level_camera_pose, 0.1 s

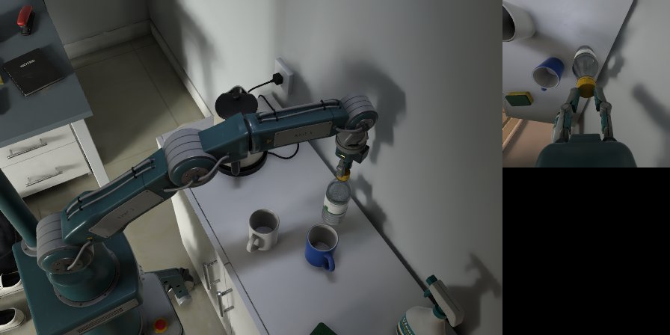R 223 943 696, 2 100 1, 66 -2 75, 22. Base. Camera 1171, 0 80 60, 100 0 0
R556736424502600501566498575022 B500500500

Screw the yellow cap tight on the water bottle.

R556743424500600500581500558018
